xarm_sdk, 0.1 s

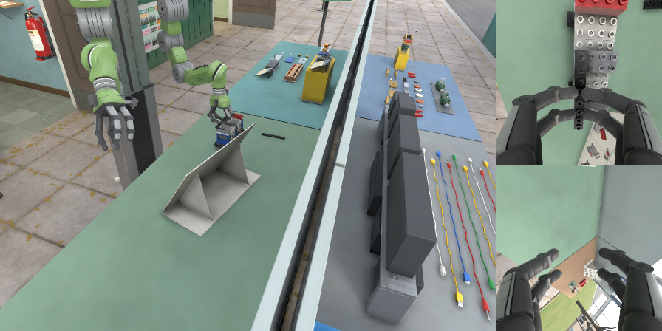R 564 -503 390, 63 -39 -67, 76 13 64, 59, tips 19 -38 147, 18 38 147, -18 37 146, -18 -38 146. L 431 120 129, 7 2 -100, 97 25 7, 4, tips 18 11 129, 18 -10 129, -18 -13 131, -18 13 131. Base. Camera 1266 -894 880, -43 66 -61, 82 58 5
right.set_servo_cartesian([563.8, -503.3, 390.2, 136.3, 22.2, 79.7])
right.set_gripper_position(401)
right.move_thumb(18.5, -37.7, 146.6)
right.move_index(18.4, 37.7, 146.5)
right.move_middle(-18.4, 37.4, 146.2)
right.move_ring(-18.4, -37.7, 146.4)
left.set_servo_cartesian([431.3, 119.5, 129.0, 176.0, 0.1, 104.6])
left.set_gripper_position(30)
left.move_thumb(18.1, 10.6, 129.1)
left.move_index(18.4, -9.8, 129.1)
left.move_middle(-18.4, -12.8, 130.8)
left.move_ring(-18.4, 13.1, 131.2)
base.move(0.0, 0.0, 0.0)

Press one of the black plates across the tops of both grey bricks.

right.set_servo_cartesian([563.9, -503.2, 390.3, 136.3, 22.2, 79.7])
right.set_gripper_position(404)
right.move_thumb(18.5, -37.9, 146.8)
right.move_index(18.4, 38.1, 146.5)
right.move_middle(-18.4, 37.6, 146.3)
right.move_ring(-18.4, -37.3, 146.5)
left.set_servo_cartesian([431.0, 119.3, 126.4, 176.0, 0.1, 104.6])
left.set_gripper_position(0)
left.move_thumb(18.3, 4.1, 124.8)
left.move_index(18.4, 1.9, 121.7)
left.move_middle(-18.4, 3.0, 121.3)
left.move_ring(-18.4, -3.2, 121.2)
base.move(-0.1, 0.0, 0.0)
